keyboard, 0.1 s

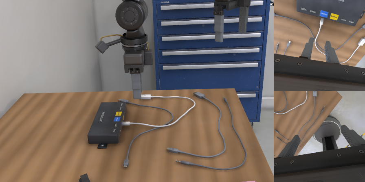R 249 250 956, 0 100 0, 71 0 70, 110. L -21 366 851, 0 100 0, 8 0 100, 31. Camera 479, -2 39 92, 100 6 0

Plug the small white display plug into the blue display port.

esc
